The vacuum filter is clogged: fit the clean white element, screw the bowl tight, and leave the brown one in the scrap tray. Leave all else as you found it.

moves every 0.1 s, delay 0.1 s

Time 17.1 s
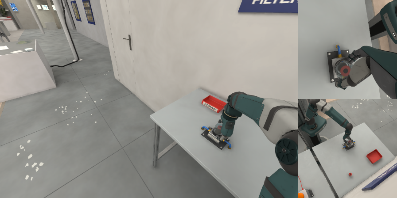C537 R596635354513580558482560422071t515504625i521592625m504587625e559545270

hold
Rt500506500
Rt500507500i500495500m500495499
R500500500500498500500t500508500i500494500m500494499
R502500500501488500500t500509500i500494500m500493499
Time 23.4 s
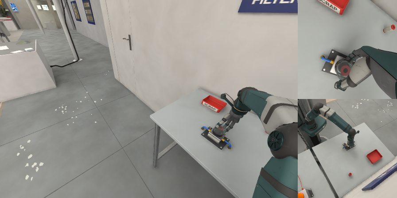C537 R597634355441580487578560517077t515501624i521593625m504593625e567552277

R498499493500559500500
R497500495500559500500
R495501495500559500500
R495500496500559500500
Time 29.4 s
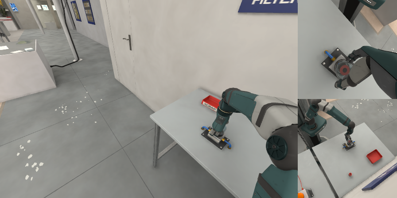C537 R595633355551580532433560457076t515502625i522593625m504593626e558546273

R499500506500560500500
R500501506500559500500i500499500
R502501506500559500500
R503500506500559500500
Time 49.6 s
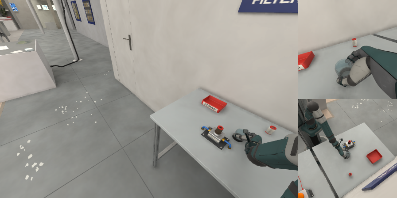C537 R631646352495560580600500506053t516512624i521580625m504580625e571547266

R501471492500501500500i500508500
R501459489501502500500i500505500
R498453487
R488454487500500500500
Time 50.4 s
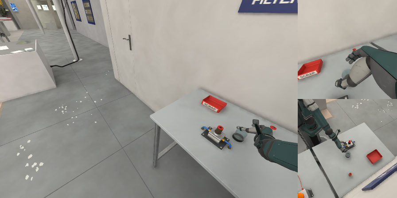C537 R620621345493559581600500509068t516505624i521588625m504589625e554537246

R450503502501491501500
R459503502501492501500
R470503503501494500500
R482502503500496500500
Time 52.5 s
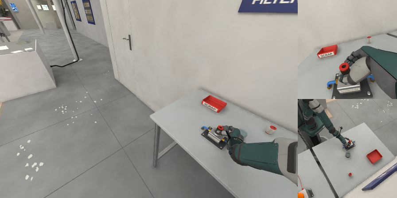C537 R597635354479558579597500526041t515520624i521574625m504576625e555539254

Rt500504500m500496500
Rt500504500i500496500m500496500
Ri500496500m500496500
Rt500503500i500496500m500496500
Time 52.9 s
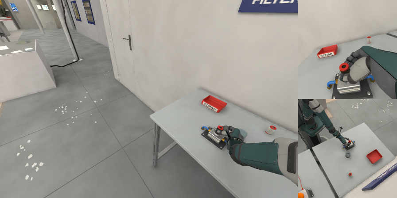C537 R597635354479558579597500526031t515524624i521569625m504571625e555539254

Rt500504500i500496500m500496500
Rt500499500i500501500m500496500
Ri500501500m500496500
Rt500503500i500498500m500501500
Rt500509498i500495499m500500499
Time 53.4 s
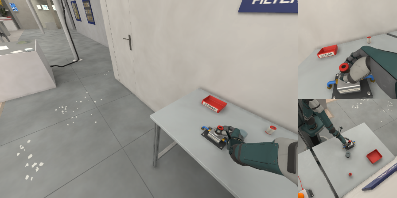C537 R597635354479558579597500526029t515524624i521568625m504567625e555539254

Ri500494499m500499499
R500498500t500505499i500496499
R500488500t500505499i500495499m500497499
R500476501t501506499
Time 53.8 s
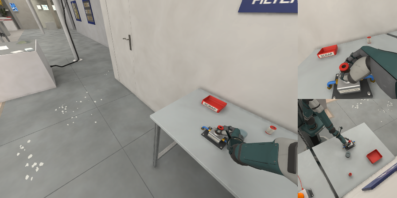C537 R597634354479558579597500526026t515526624i521566625m504568625e555539254

R503465507t501507499
R507462516
R513474531i499495499
R518489544499499500500t501509498i499494498
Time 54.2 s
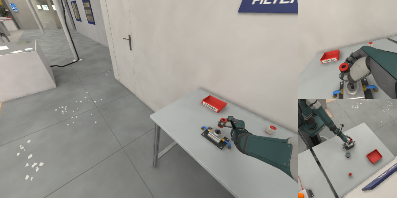C537 R599621359479558579597500526026t515526624i521566625m504567625e552537248

R522499552m500497499
R523501553500499499500t501510497i500493498
R523501551500499499500t501510498
R523501551
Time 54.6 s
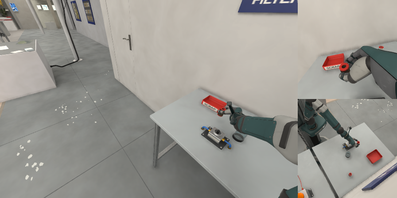C537 R608620379478559577596500528025t515526624i521566625m504567625e558541261

R523501552500500500500
R523501552500500500500
R524501552499499499500
R524501552
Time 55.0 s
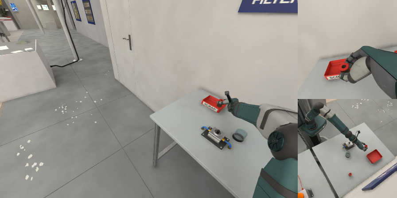C537 R617620401477560576596501529025t515526624i521566625m504567625e566551277

R524503551
R524506550
R522514547500500500500
R520523542
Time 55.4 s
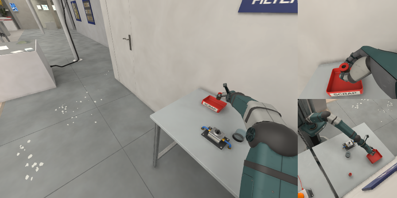C537 R626622422476561575595500530025t515526624i521566625m504567625e573568293

R514528528
R508527513501500499500
R503516502
hold
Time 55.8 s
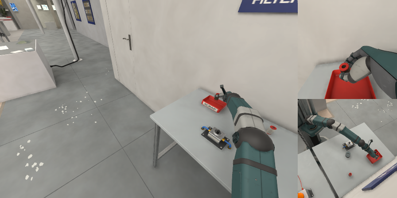C537 R631632431476562575595500530025t515526624i521566625m504567625e578586303

R501501500
hold
hold
R498510498
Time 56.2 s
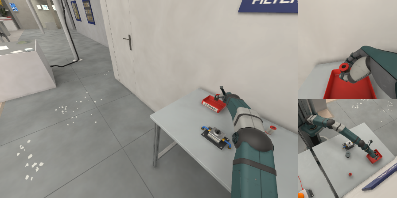C537 R631633431476561575595500530025t515526624i521566625m504567625e578587303

R496521497
R496526497
R496524497500500500500
R497519498
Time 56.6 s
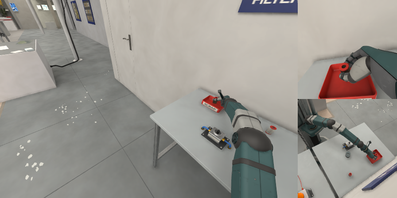C537 R630641430476561575595500530025t515526624i521566625m504567625e578588303

R499514499
R500508500
hold
hold
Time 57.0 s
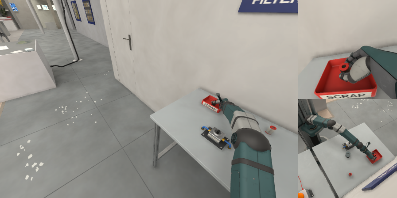C537 R629645430476561575595500530025t516526624i521566625m504567625e578589304

hold
Rt500508498i500495499m500498500
R500500500t500503500i500498500m500499500
R500499500t500499500i500501500m500501500
R500496500t500497500i500503500m500503500
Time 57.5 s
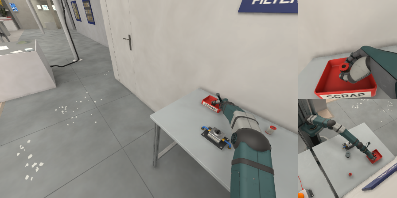C537 R629645430476561575595500530026t516526624i522566625m504567625e578589304

R501483498t500495500i500505500m500505500
R502468495t500490500i500510500m500509500
R506456488500501500500t500492500
R511456480500503500500t500495500
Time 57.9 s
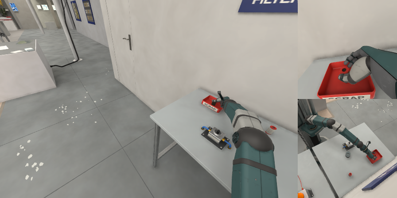C537 R630639429476561575595500530037t516521625i522572626m504573625e578585302

R519468468500505500500t500499500
R525484458500506500500
R529498453501507500500
R530504453501507500500
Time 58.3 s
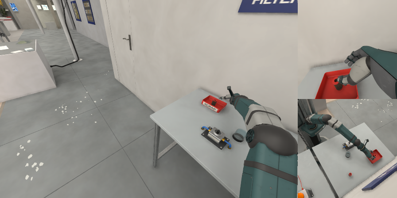C537 R637626417481561577597500524046t516516625i522578625m504577625e578572294

R531506453500508500500
R531506452500508501500
R531506451500508501500
R530506452500508500500
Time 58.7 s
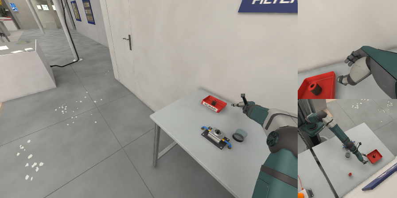C537 R649628397489560579599500514046t516516625i522578625m504577625e580563284

R531506452500508500500
R531506452500509500500
R531505452501509500500
R530506452501509500500
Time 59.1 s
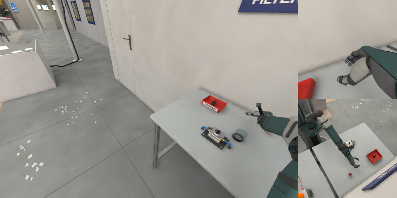C537 R661630377498559581600500502046t516516625i522578625m504577625e582558275

R530506451500509500500
R531506451500509500500
R531505452500509500500
R529506454500509500500
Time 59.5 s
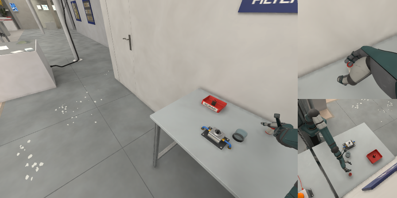C537 R673632357509558581599500489046t516516625i522578625m504577625e585555268

R525504462500508500500
R518503472500506500500
R510502485
R504501494
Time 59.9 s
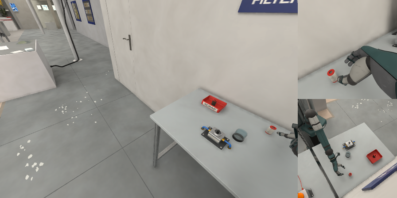C537 R683634342517558580598500479046t516516625i522578625m504577625e587554263

hold
hold
R502505509500499500500
R503511520500498500500
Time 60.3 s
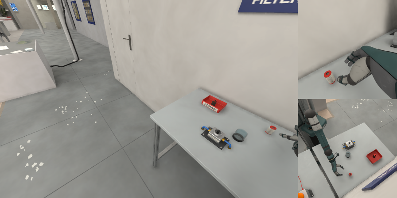C537 R684635340518558580598500478046t516516625i522578625m504577625e588554263

R504517527500497500500
R504517528500497500500
R503517529500497500500
R503516529500497500500
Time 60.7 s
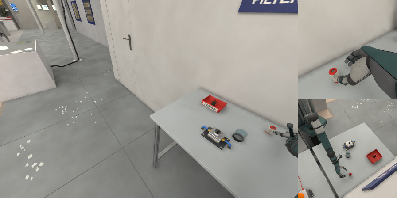C537 R685640350515558580598500482046t516516625i522578625m504577625e592560269

R503515525501497500500
R503511519
R502506510
hold
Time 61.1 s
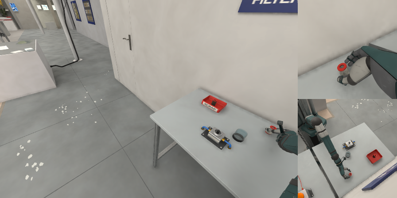C537 R687646360512558581599500485046t516516625i522578625m504577625e596568275

R500500500500500499500
hold
hold
Rt500506500i500495500m500496501
